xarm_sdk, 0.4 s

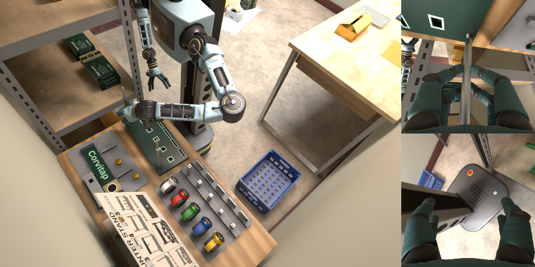R 63 -168 591, 6 61 -79, 63 -64 -45, 112, tips 19 -66 131, 19 66 131, -19 66 131, -19 -66 131. L 413 179 965, 19 -68 -71, 96 28 0, 8, tips 18 10 130, 19 -14 130, -19 -6 128, -19 4 128. Base. Camera 589 856 1880, -36 -39 -85, -82 57 9
right.set_servo_cartesian([62.7, -168.0, 591.1, -150.4, -24.6, 31.1])
right.set_gripper_position(850)
right.move_thumb(18.6, -66.0, 131.1)
right.move_index(18.6, 65.9, 131.1)
right.move_middle(-18.6, 65.9, 131.1)
right.move_ring(-18.6, -65.9, 131.1)
left.set_servo_cartesian([413.1, 179.0, 965.4, -179.8, 44.8, 106.2])
left.set_gripper_position(61)
left.move_thumb(18.1, 10.3, 130.1)
left.move_index(18.6, -13.9, 130.3)
left.move_middle(-18.6, -5.9, 128.0)
left.move_ring(-18.6, 4.5, 128.1)
base.move(0.0, 0.0, 0.0)

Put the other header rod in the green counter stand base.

right.set_servo_cartesian([62.7, -168.0, 591.1, -150.6, -24.6, 31.2])
right.move_thumb(18.6, -65.8, 131.2)
right.move_index(18.6, 65.7, 131.2)
right.move_middle(-18.6, 65.7, 131.2)
right.move_ring(-18.6, -65.7, 131.2)
left.set_servo_cartesian([414.3, 178.4, 955.6, -177.0, 44.3, 108.8])
left.set_gripper_position(0)
left.move_thumb(18.2, -5.0, 122.5)
left.move_index(18.6, 13.0, 115.3)
left.move_middle(-18.6, 11.1, 117.9)
left.move_ring(-18.6, -13.0, 117.6)
base.move(-0.1, 0.0, 0.0)
